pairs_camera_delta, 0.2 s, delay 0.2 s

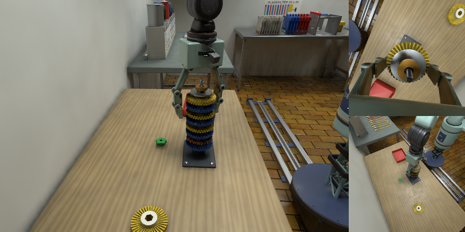R 82 -23 813, 0 87 49, -95 15 -27, 124. Camera 561, -2 -87 -49

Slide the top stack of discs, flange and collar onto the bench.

position x=+7 y=+13 z=-15 rotation rx=-0.1 ry=+0.4 rz=-0.8
